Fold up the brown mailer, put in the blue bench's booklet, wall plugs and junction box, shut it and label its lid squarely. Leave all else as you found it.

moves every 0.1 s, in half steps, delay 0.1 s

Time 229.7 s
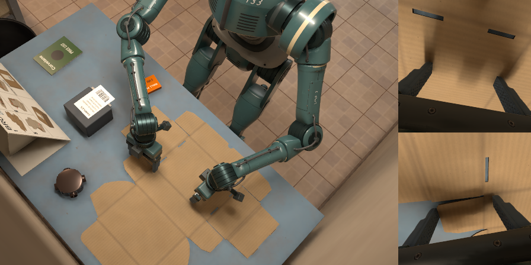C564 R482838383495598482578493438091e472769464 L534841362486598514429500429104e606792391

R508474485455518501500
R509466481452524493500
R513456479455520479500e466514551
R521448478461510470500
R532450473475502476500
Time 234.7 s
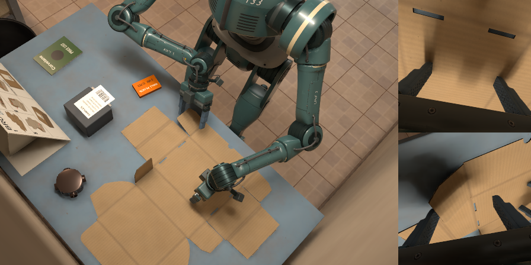C564 R522829419494585448566464434091e462782486 L534841362486598514429500429104e606792391

R531456469488500487460e506496483
R540474460497500497460e529500454
R544494453504500504460e546502441
R544508451510498505463e550500442
R541518453513496499500e547498451
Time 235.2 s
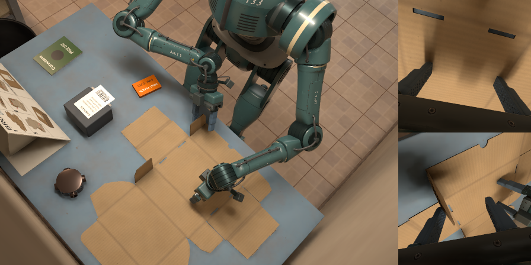C564 R532822410498582443563457436063e466782480 L534841362486598514429500429104e606792391

R535534459514494498500
R528548468513494499500
R518556481513496499500
R506556492511496498500
R500540497507498499500
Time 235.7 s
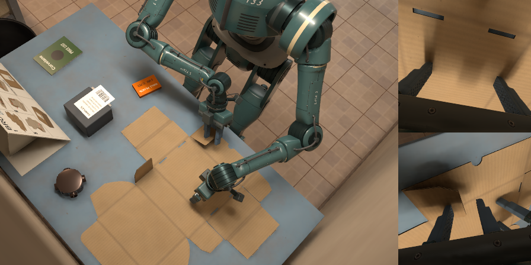C564 R540832402500588453566464434040e477783471 L534841362486598514429500429104e606792391

R497522500
R497512500503500500500
R496504498503494500540
R486484488505466509540e474464483
R471466475507434516540e457434472 L500524506
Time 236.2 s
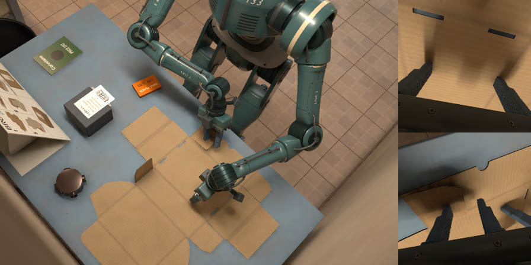C564 R540835402503590456570467436048e478784472 L534841362486598514429500429104e606792391

R462464459506418519540 L500504506
R456478453508414520540 L501484499501494499486
R452496452508414520534 L507478469503460494500
R454510453506414519500 L511482432503424489500
R454520453508414517500 L513492417506408486500
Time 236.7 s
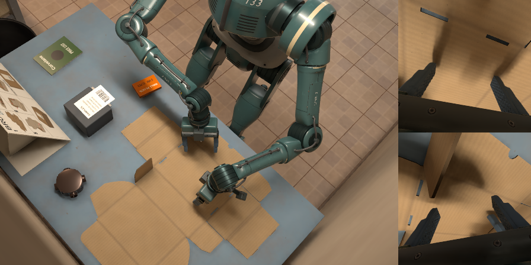C564 R529830391514594468599486501093e470768464 L534838357486598512444503417090e605792390

R454522453508414520500 L512496416505406485500e459492491
R452522454508414520500 L514496416505404485500
R455524457506418519500 L516496417505404485500
R470528473502448511500 L516494417503404483500
R489532491 L513498423503410483500
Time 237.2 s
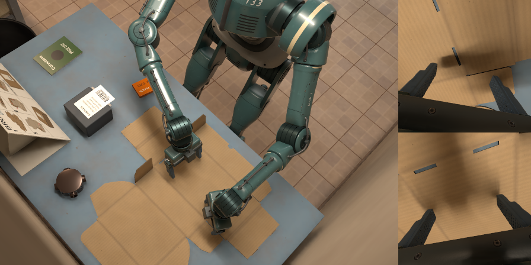C564 R517836379515598485573499568104e480763456 L538837335491599507530509405090e595788387

R497538500 L507514452502444490500
R500538500 L503528483500480497500
R500532503 L500532497
L500528497
L500518497
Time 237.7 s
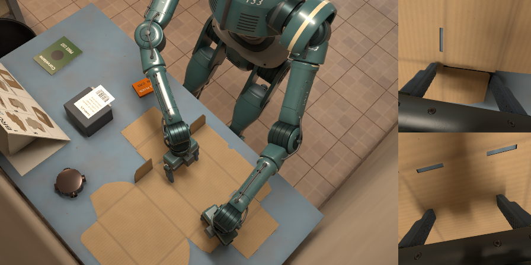C564 R516840378514598484571501570104e485765455 L540841327495600506561508421090e587783384

hold
hold
R500530503 L493510501
R501528501 L486510505
L486506505501502501500
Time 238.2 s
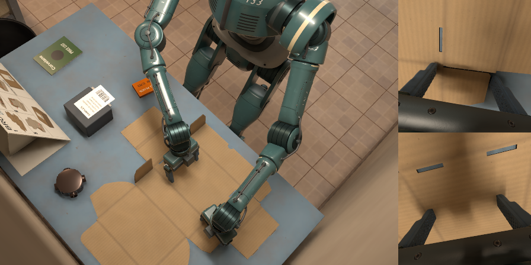C564 R516840378514598485571501570104e485765454 L540841327496600505561506421090e586784384

L487504504
R501528501 L489496502501502507500
L489490502498502513500
L490488504492502521500
L490488504488500528500
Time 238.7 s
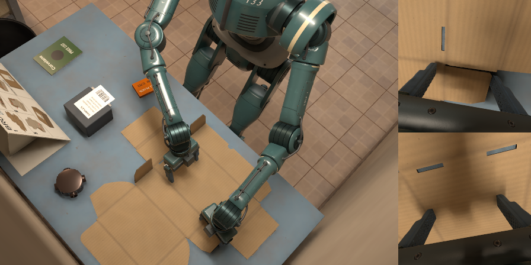C564 R516840378514598485571501570104e485765454 L539840327492600502561506421091e588785385

L488486505487496536500
L487482504493490542500
L483476502500482547500
L480468505510476548500
L480456508521480543500
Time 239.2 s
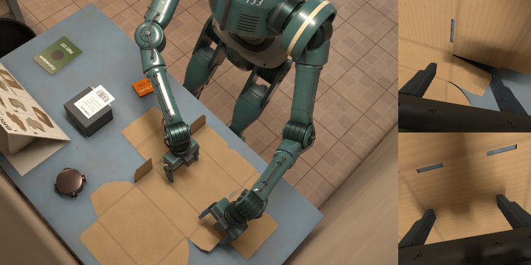C564 R516840378514598485571501570104e485765454 L537834327460591491566522428091e601794392

L478452515528490536500
L475452520523498525500
L472458529511500512460
L463474537501500501460
L456496544497502494460
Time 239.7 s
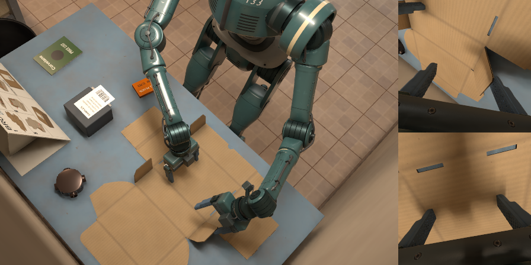C564 R516840378514598485571501570104e485765454 L531822333440580499563546438086e602796395

L452512545497504491460
L453520541499504487468
L461534534502504487500
L469548526502504487500
L481558515502504487500
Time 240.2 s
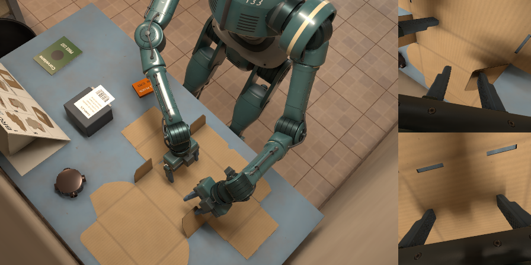C564 R516840378514598485571501570104e485765454 L520827344449586500565539435041e596798398

L491558505500504489500
L499542499500504492500
L502526496
hold
L506500500501500499540
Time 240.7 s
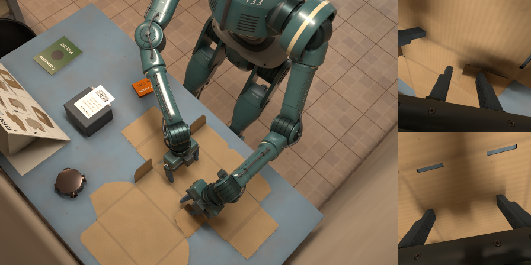C564 R516840378514598485571501570104e485765454 L519837345455589501566534433040e593799399

L531466515500504492540
L564436531499508482540
L599450536499510479540
L623484536501512477500
L636506535501512477500
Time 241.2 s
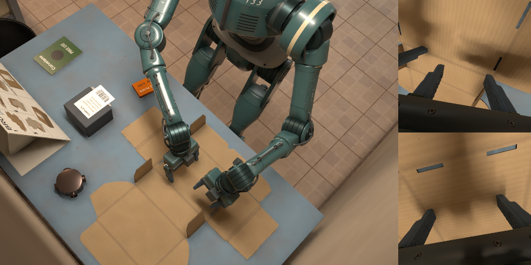C564 R516840378514598485571501570104e485765454 L531827351464593502566527430068e602799398

L637508533501512477500e610486518
L636510535501510477500e624462510
L632514533501510475500e627444507
L618536530501512475500e601452518
L593556523502512479500
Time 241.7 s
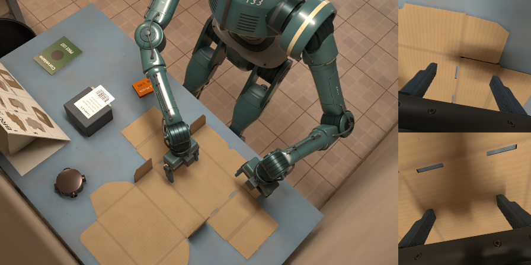C564 R516840378514598485571501570104e485765454 L570829361487599504563511423090e633792402

L555558512502506487500
L520546501
L501536499
L499526499
L499514499
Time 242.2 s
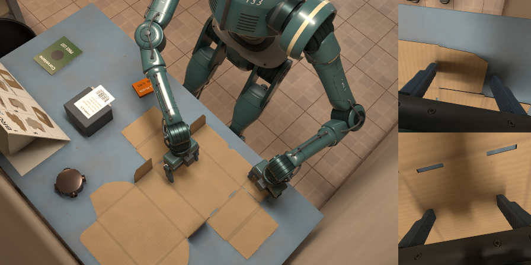C564 R516840378514598485571501570104e485765454 L580841364495600505560507421090e641789407

hold
hold
R501530501 L487510509
R501532501 L477510516501502501500
R501534501 L478506518
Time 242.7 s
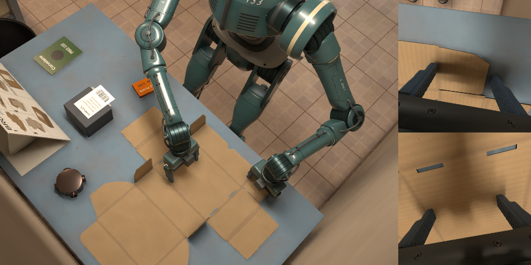C564 R516840378514598485571501570104e485765454 L579841365496600504561505421091e641790407

L485504511
L490496507503500506500
L490490507500500511500
L490488507495500521500
L490490507490500528500
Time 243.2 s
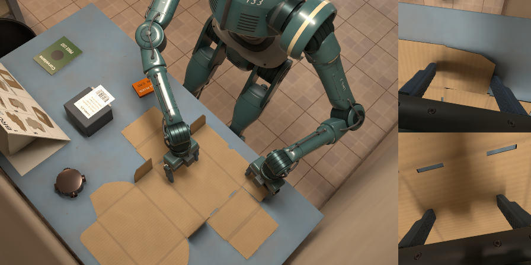C564 R516840378513598485571501570104e485765454 L578840366493600501561505421091e641790408

L487488507490494536500
L486482505494488544500
L481474506503482547500
L479466506510476548500
L478458509522480545500
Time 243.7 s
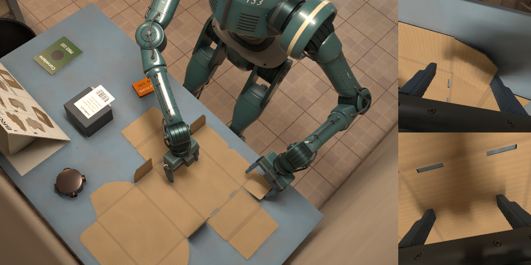C564 R516840378513598485571501570104e485765454 L576834366460591491565521427091e650790423

L477454516530490538500
L477452519522498523500
L474458525511500512460
L463474534501500501460
L455494542497500494460
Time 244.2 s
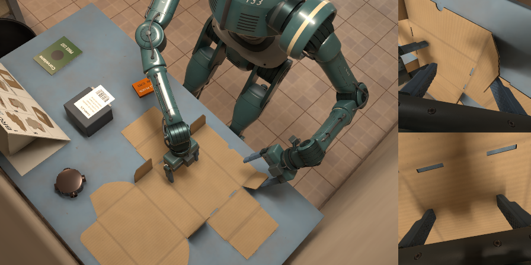C564 R516840378514598485571501570104e485765454 L570822372440580500562546437085e649792428

L452510545497502491460e484516501
L455520539500504489500e479518492
L462534533502504487500
L469548526501504486500
L481558515502504487500
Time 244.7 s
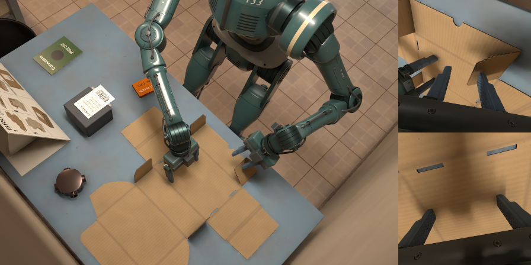C564 R516840378514598485571501570104e485765454 L559826382448585500565540435044e646796427

L490556504503504489500
L497542497502504493500
L502524496
L502512496500500497500
L503500494499498499500
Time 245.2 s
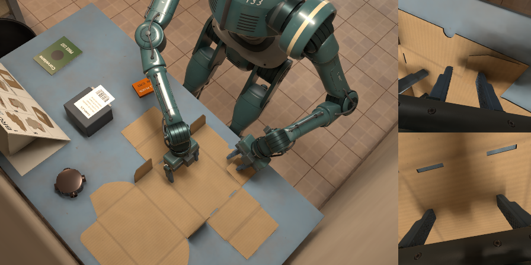C564 R516840378514598485571501570104e485765454 L557837384455589502566535433040e643797426

L513472482485496498500
L531450469466494496460
L558474454448494491500
L576508446440494488500
L561516457461496490500
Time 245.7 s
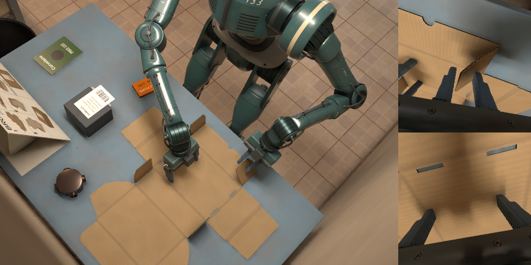C564 R516840378514598485571501570104e485765454 L566831378459588474570511429024e649794430

L534508471485498495500
L512504483
hold
hold
L495498488512500486500
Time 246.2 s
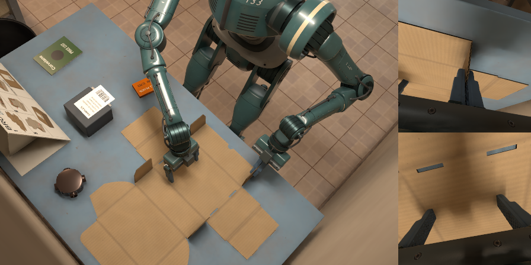C564 R516840378514598485571501570104e485765454 L572831373462585464570501429002e654790437

L486492485526500473507
L481490482537500463500e448498359
L477492478540500460500e430492355
L475492474541500459500e407498376
L469496466541500459500e383508398
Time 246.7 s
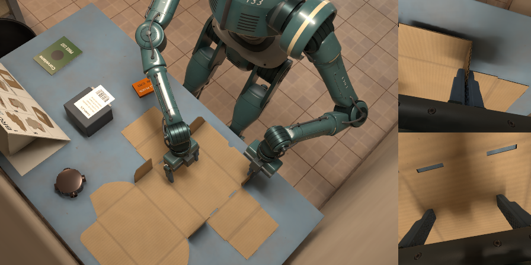C564 R516840378514598485571501570104e485765454 L569828370488599489570500429003e644790411

L462500462541500459500e374504412
L455508457526500473500e401488431
L449518451e438476448
L452530454e463476463
L458538460500500503500e468482472
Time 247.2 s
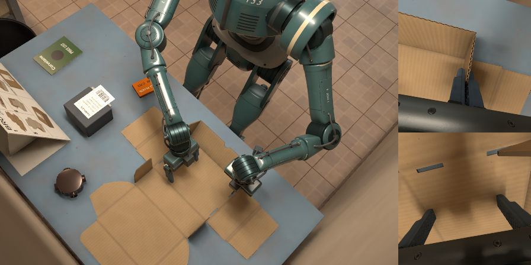C564 R516840378514598485571501570104e485765454 L560828360514598513571499429002e618788389

L463544466e474486481
L471544475e479494489
L481534485
hold
hold
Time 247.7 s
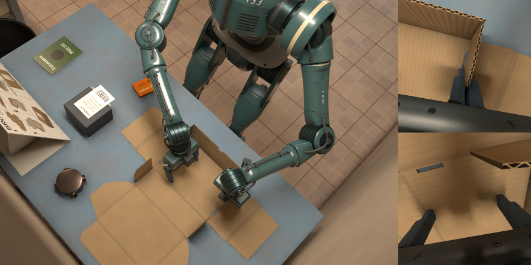C564 R516840378514598485571501570104e485765454 L554835354514598512571499429003e611784384

hold
R528472471504498502500 L499512499501500501490
R554410447506500503500e568442453
R558364460503500503500
R537368504 L499508501
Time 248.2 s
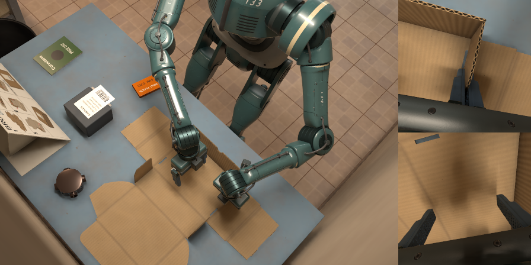C564 R524827371512598488571500570104e493760449 L554835354514598513571500429002e611784384

R544416544
R564470566e457484513
R560534559500500500500
R531580534
R501612504
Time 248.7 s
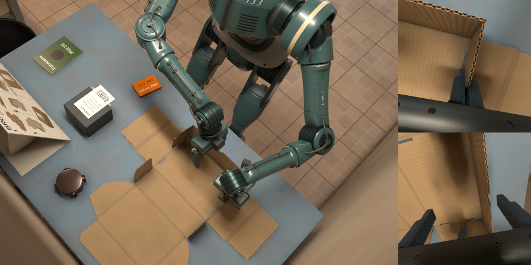C564 R537818383512599487571501570104e485752450 L554835354514598513571499429002e611784385

R482622484
R479608481
R484584485 L499508501500500503533
R489546491 L499504501
L497500497
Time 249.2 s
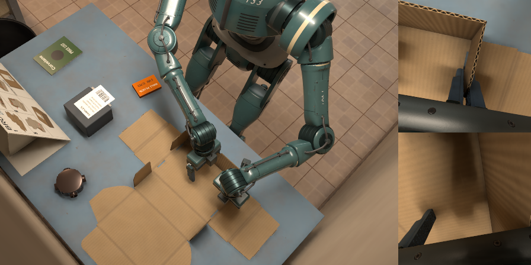C564 R534840379511598486571501570104e494765451 L554835354514598512571499429006e611784385

R493536501 L488498484
R493536501504500496493 L474500472
L451502450496500507500
L429500427490500512500
L422498417487500512500
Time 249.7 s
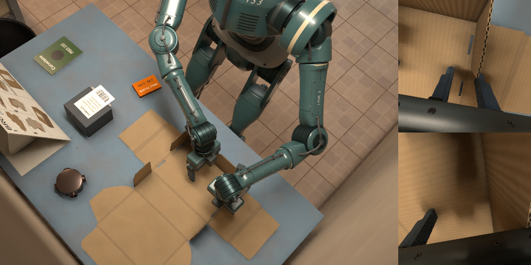C564 R533840379510599486571503571098e495765451 L547835347509599510571500429035e605783383

L420498414487500512500
L418500415485500514500
L424498421487500512465
L449500451491500508500
L475502482
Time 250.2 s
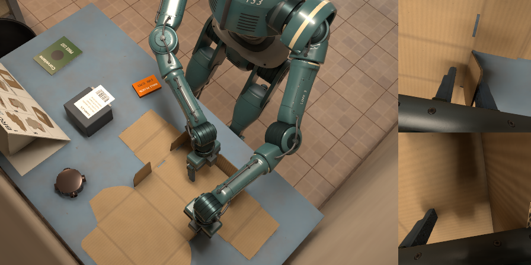C564 R533840379510599486571503571098e495765451 L527833327499600499571500429025e583775379

hold
hold
hold
hold
L494498503489498518500
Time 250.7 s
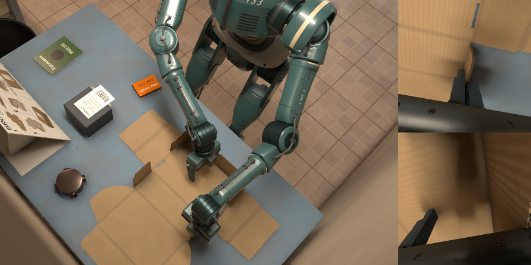C564 R533840379509599486571503571098e495765451 L527833325500600496572498430002e580774379

L503490500476496533500
L515484505467496541507
L521480513463496540500
L530480527469498529500
L541484538
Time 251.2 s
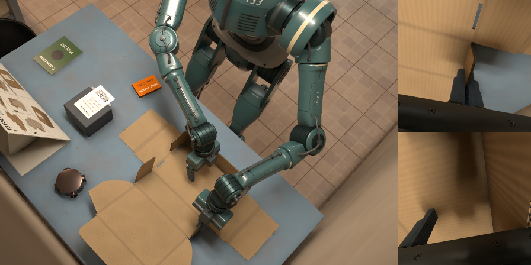C564 R533840379509599486571503570098e495765451 L530829328472591471572500431003e604784384

L544494544
L544508547
L544522547
L541534544507500499500e550496516
L535542538
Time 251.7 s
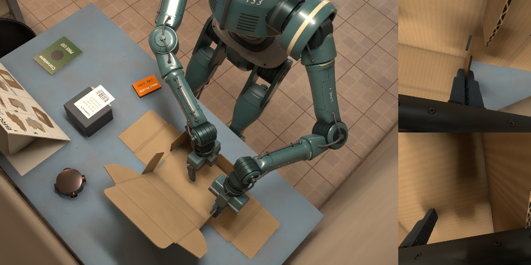C564 R533840379510599486570503571097e495765451 L540829338469589466573499431002e622786389

L530548532
L520544522
L511530512
hold
hold
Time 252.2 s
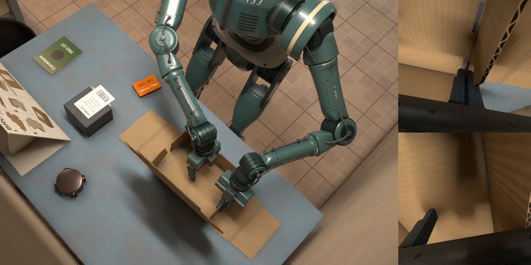C564 R533840379510599486570503571097e495765451 L545834343469589466573499431003e630785393

L510524507510498493490
L514534512515498489500
L514542512515498489500
R496530504 L512550510
R497500500504498496500e492492500 L510546507
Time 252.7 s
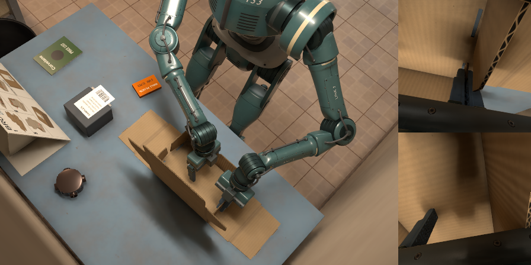C564 R533840379510598486570503571097e496765451 L546837344472590468573499431003e629786392

R500460497504494496500e479472495 L507536502512498495500
R506412497e461452496
R505380509502504496483e448438497
R486380526504526496500
R460398542507550499500
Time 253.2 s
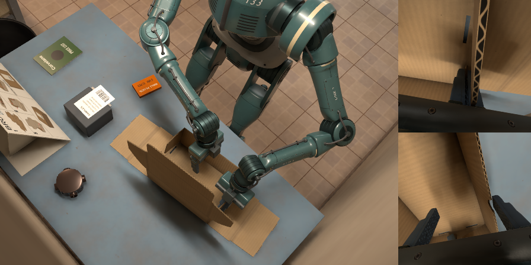C564 R534821381512599488571500571086e488756450 L546838344472591470573500432002e629786393

R433422565509562497500 L504528504
R413448583509566497500
R399478588511566498500e397484574
R395502584511564498500e411490577
R393534570511564498500
